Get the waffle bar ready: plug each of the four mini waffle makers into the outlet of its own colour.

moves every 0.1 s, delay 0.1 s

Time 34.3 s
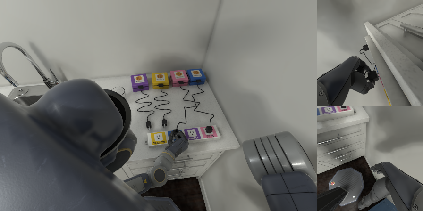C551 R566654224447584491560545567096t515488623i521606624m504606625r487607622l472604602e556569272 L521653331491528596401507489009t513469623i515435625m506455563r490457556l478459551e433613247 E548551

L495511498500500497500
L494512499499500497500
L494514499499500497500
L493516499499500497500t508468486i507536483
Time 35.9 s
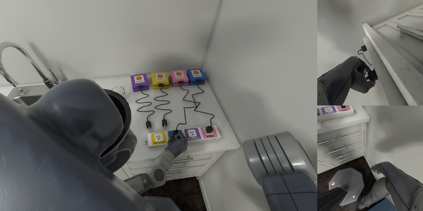C551 R566653224447584491560545567096t515488623i521606624m504606625r487607622l472604602e556569272 L521654330491530595401503489008t514467623i515433625m506455562r490457556l478459551e433613246 E548551

L499499499500500500500t501468484
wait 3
Lt500472488i505532487
Lt500488496i502514496
Lt500501500i499500500
Lt500502500i499498500
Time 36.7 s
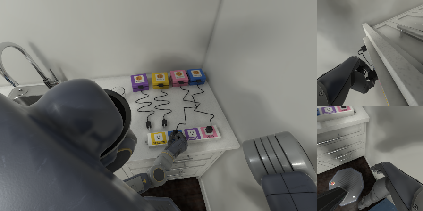C551 R566653224447584491560545567096t515488623i521606624m504606625r487607622l472604602e556569272 L521654330491530595401503490008t514468623i516433626m506455562r490457556l478459551e433613246 E548551

Lt500503500i500497500
Lt499503500i500497500
Lt500509500i500494499m500501504r500500503l500500502
Lm500501506r500501504l500501503
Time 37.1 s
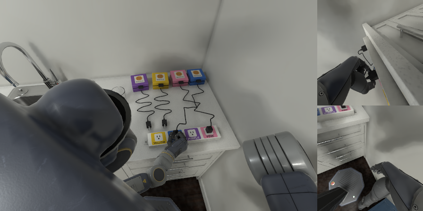C551 R566653224447584491560545567096t515488623i521606624m504606625r487607622l472604602e557569272 L521654331491529595401503489013t514471623i515429626m506455562r490457556l478459551e434613246 E548551

Lt501506501i500499500r500502507l501502506
Lm500500506
L500500498t501505500i500499500m500500506r500500504l500500503
L500495493499499499500t501504500m500500505r500500502l500500502
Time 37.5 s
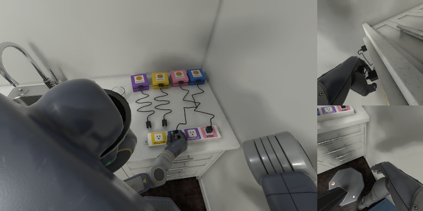C551 R566654224447584491560545567096t515488623i521606624m504606625r487607622l472604602e557569272 L521654331491530595401503489022t514479624i515426625m506456569r490459562l479461556e434613246 E548551

L500489486496499498500m500500503r500500502l500500502
L498486486490499497500l501501502
L496485490484499496500r500500502e515483462
L496484495484499495500r500501501e519485464
